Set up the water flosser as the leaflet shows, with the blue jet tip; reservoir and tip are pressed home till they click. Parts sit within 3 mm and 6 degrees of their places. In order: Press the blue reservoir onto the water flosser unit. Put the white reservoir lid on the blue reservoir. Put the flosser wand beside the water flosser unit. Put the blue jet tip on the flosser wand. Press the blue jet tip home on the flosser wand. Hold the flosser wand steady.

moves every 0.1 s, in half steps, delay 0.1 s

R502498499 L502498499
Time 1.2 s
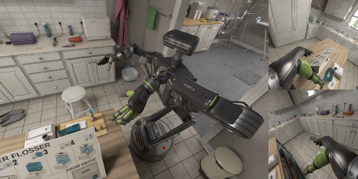C542 R452630450449561439422498563096t515488623i521606624m504606625r487607622l472604602e509627533 L492593325422562511511497599096t515512623i521394624m504394625r487393622l472396602e594575303

R502494499 L502494499
R503480501e500482500 L503480501e500482500
R501464502e501464502 L501464502e500464500
R501450502e500454500 L500450500e501454502
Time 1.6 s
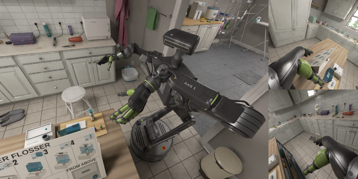C542 R452627450449561439422498563096t515488623i521606624m504606625r487607622l472604602e509626533 L492590325422562511511497599096t515512623i521394624m504394625r487393622l472396602e594574303

R500448500e497456497 L500448500e501454502
R502450499e497456499 L503450501e501456502
R502456499e500458500 L503456501e500458500
R503460501e501460502 L503458501e500460500
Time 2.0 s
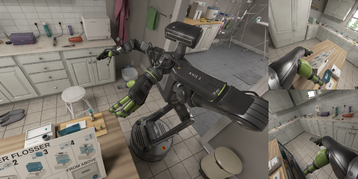C542 R452616450449561439422498563096t515488623i521606624m504606625r487607622l472604602e508616533 L492580325422562511511497599096t515512623i521394624m504394625r487393622l472396602e594564303

R503460501e501462502 L503462501e499462498
R503468501e503464503 L503468501e499464496
R502482499e503474503 L502482499e499474496
Re503488503
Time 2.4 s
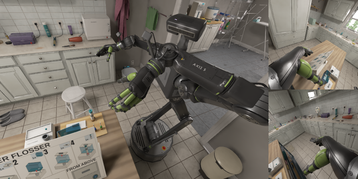C542 R452609450449561439422498563096t515488623i521606624m504606625r487607622l472604602e509607533 L492572325422562511511497599096t515512623i521394624m504394625r487393622l472396602e594554303

R503498501
R503496501
hold
hold
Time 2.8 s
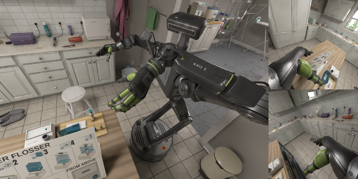C542 R452609450449561439422498563096t515488623i521606624m504606625r487607622l472604602e509606534 L492573325422562511511497599096t515512623i521394624m504394625r487393622l472396602e594554302

B500499502
B499498506
B499495512
B498493517
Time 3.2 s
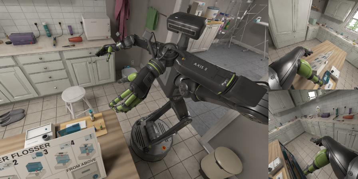C542 R452609448450561438421498562096t515488623i521606624m504606625r487607622l472604602e507606533 L493573324422562509510497599096t515512623i521394624m504394625r487393622l472396602e596554304

B497490523
B497488528
B497486534
B496484539
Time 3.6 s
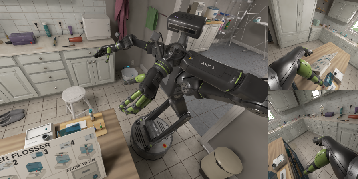C542 R450609442455561434416498555096t515488623i521606624m504606625r487607622l472604602e498606532 L502572322422562503501497600096t515512623i521394624m504394625r487393622l472396602e606554310

L501498502 B495482545
B495480549
B495478553
B495476557
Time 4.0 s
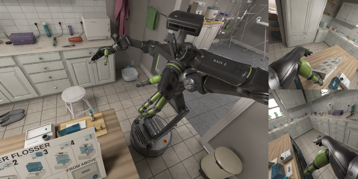C542 R449609433464561430410498544096t515488623i521606624m504606625r487607622l472604602e488606528 L515572320422562493489497599096t515512623i521394624m504394625r487393622l472396602e618554320

B494474562
B494473566
B494471570
B493470573
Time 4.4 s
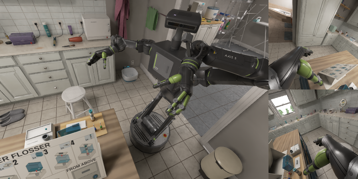C542 R449609417480561423403498524096t515488623i521606624m504606625r487607622l472604602e464606517 L538572321425562476468497595096t515512623i521394624m504394625r487393622l472396602e640554345

B493469576
B493468578
B493466581
B493466582
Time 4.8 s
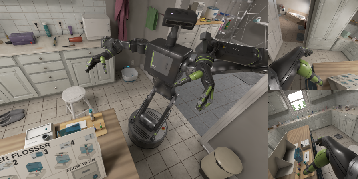C542 R453609400499561421400498500096t515488623i521606624m504606625r487607622l472604602e445606501 L562572328433562460447497584096t515512623i521394624m504394625r487393622l472396602e656554375

B493465584
B493464585
B493464586
B493465586
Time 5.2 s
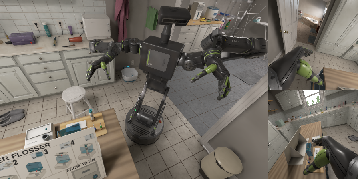C542 R462609383519561423403498475096t515488623i521606624m504606625r487607622l472604602e428606479 L586572341445562444427497568096t515512623i521394624m504394625r487393622l472396602e664554410

B492464587
B492464586
B493464586
B493465584
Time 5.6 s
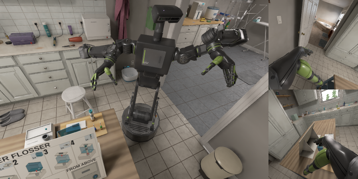C542 R473609371536561429411498454096t515488623i521606624m504606625r487607622l472604602e420606460 L603572358459562433413497550096t515512623i521394624m504394625r487393622l472396602e665554438

B493465583
B493466582
B493468579
B493469577
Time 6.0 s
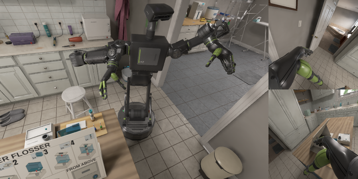C542 R490609359554561442428498431096t515488623i521606624m504606625r487607622l472604602e414606426 L619572383479562424403497524096t515512623i521394624m504394625r487393622l472396602e654554481

B494469574
B494470571
B494472567
B494474563
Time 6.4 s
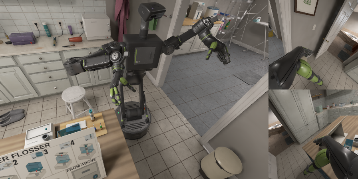C542 R503609354564561453442498419096t515488623i521606624m504606625r487607622l472604602e416606408 L625572402494562422400497505096t515512623i521394624m504394625r487393622l472396602e643554502

B494475560
B494477555
B495479551
B496481546
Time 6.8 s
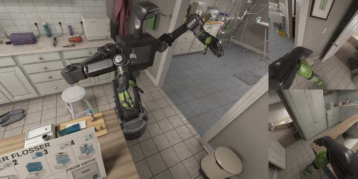C542 R516609352571561465457498410096t515488623i521606624m504606625r487607622l472604602e421606390 L628572420508562422401497488096t515512623i521394624m504394625r487393622l472396602e627554523

B496483542
B496485536
B497488531
B497490525
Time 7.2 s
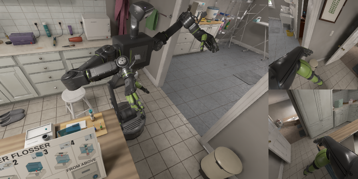C542 R525609352575561474468498405096t515488623i521606624m504606625r487607622l472604602e426606377 L628572432517562424403497476096t515512623i521394624m504394625r487393622l472396602e614554535

B498492520
B499494514
B499496508
hold
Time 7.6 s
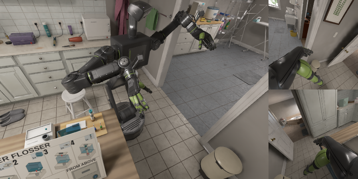C542 R529609352576561478474498404096t515488623i521606624m504606625r487607622l472604602e430606371 L627572438521562425405497470096t515512623i521394624m504394625r487393622l472396602e607554541

hold
hold
hold
hold
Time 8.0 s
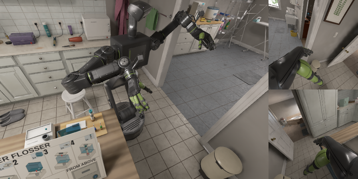C542 R529609352576561478474498404096t515488623i521606624m504606625r487607622l472604602e430606370 L627572439522562425405497470096t515512623i521394624m504394625r487393622l472396602e607554541

hold
hold
Re510518499
Re514538498
Re518544498
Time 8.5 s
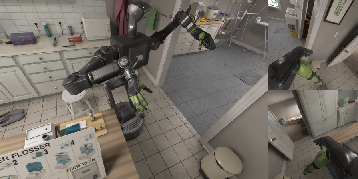C542 R529609352576561478474498404096t515488623i521606624m504606625r487607622l472604602e430608370 L627572438522562425405497470096t515512623i521394624m504394625r487393622l472396602e607554541

Re523544499
Re525546500
Re528550502
Re526542502
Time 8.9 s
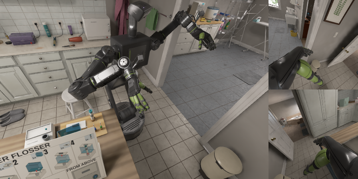C542 R529609352576561478474498403096t515488623i521606624m504606625r487607622l472604602e435617370 L627572438522562425405497470096t515512623i521394624m504394625r487393622l472396602e607554541

hold
hold
hold
R476506504t500510501i500490501m500489500r500489500l500492504
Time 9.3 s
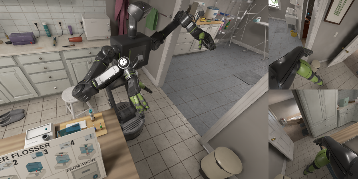C542 R529609352576561478474498403096t515488623i521606624m504606625r487607622l472604602e438623370 L627572439522562425405497470096t515512623i521394624m504394625r487393622l472396602e607554541

R451514505499498503500t500512501i500488501m500488500r500488500l500491505
R428520506498492507500t500507501i500494500m500489500r500489500
R418522507499488511500t500505500i500496500l500499501
R427518507499488511500t500509501i500496501m500498500r500498500l501498501
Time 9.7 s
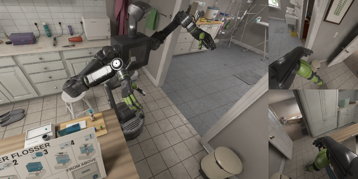C542 R518613353575563480477497403081t515498625i521595625m504594625r488594622l472596607e424620376 L628572438521562425405497470096t515512623i521394624m504394625r487393622l472396602e607554541

R443514506499488511500t500501500i500498500
R455512504499488511500t500508500i500495500m500497500
R457512503499488509500t500498499i500501499m500499500e447354589
R440518503498486513500e459376601
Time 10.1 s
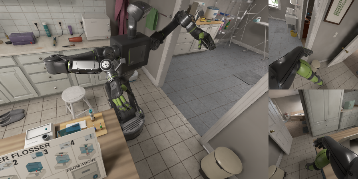C542 R506617354571569486486495401070t515506625i521590626m504591625r488593622l473594607e401594393 L627572439522562425405497470096t515512623i521394624m504394625r487393622l472396602e607554541

R414524500499484515500m500501500
R399528499499482517500t500498500m500501500
R396530496499478517500
R399532493499478517500
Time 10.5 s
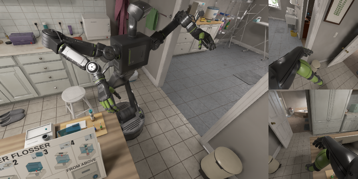C542 R487623354564577494500493400076t515502624i521593625m504592625r488593622l473594607e394569417 L627572439522562425405497470096t515512623i521394624m504394625r487393622l472396602e607554541

R401530488497480518500
R405528484498478520500e585398498
R408530481498478520500e572434475
R407532478500478519500
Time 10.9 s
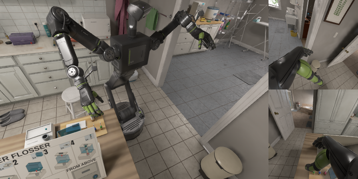C542 R465630351553585502516492402076t515501624i521593625m504592625r488593622l473594607e407545425 L627572439522562425405497470096t515512623i521394624m504394625r487393622l472396602e607554541

R404532470499478517500
R405532465499478517500
R409532460497480518500e510518440
R412532455497480518500e506526439
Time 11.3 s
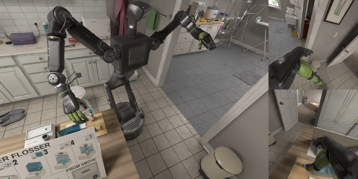C542 R444638344541591509533494406076t515501624i521593625m504592625r488593622l473594607e415542415 L627572439522562425405497470096t515512623i521394624m504394625r487393622l472396602e607554541

R415532452498480520500e498538442
R418536455499482517500e495546445
R421538458499484515500e502548441
R437540468497488511500e502546447
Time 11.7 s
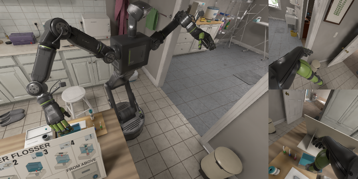C542 R422647333526596513548499412076t515501624i521593625m504592625r488593622l473594607e416552399 L627572438522562425405497470096t515512623i521394624m504394625r487393622l472396602e607554541

R459542477498494507500e501542458
R480530490499498503500e500528475
R495512497
hold
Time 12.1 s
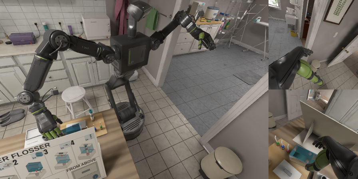C542 R416654330523596513551500414076t515501624i521593625m504592625r488593622l473594607e416559393 L627572438522562425405497470096t515512623i521394624m504394625r487393622l472396602e607554541

hold
R501496502
hold
hold
R501494502
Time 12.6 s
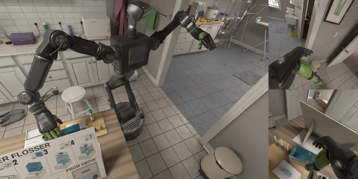C542 R416653330523596513551500414076t515501624i521593625m504592625r488593622l473594607e416559393 L627572438522562425405497470096t515512623i521394624m504394625r487393622l472396602e607554541

hold
hold
hold
R507514508
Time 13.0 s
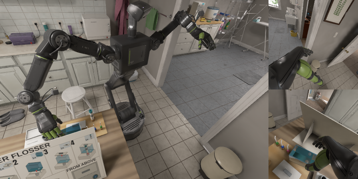C542 R416653330523596513551500414076t515501624i521593625m504592625r488593622l473594607e416558393 L627572438522562425405497470096t515512623i521394624m504394625r487393622l472396602e607554541

R513530513
R517548513
R517556513
R514556512501502502500
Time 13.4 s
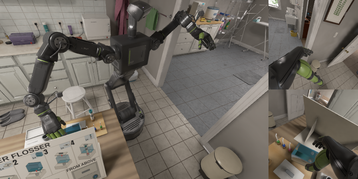C542 R419663332523596513551500414076t515501624i521593625m504592625r488593622l473594607e413563392 L627572438522562425405497470096t515512623i521394624m504394625r487393622l472396602e607554541

R511546509
R511534507
R508524506
R504512505
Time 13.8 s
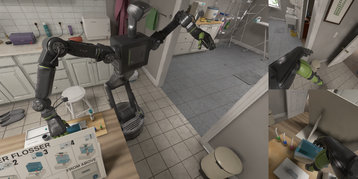C542 R421671333522597513550500414076t515501624i521593625m504592625r488593622l473594607e411567391 L627572438522562425405497470096t515512623i521394624m504394625r487393622l472396602e607554541

hold
hold
Rt500506500i500493500m500495500r500495500
hold
Rt500505500i500493500m500495500r500495500
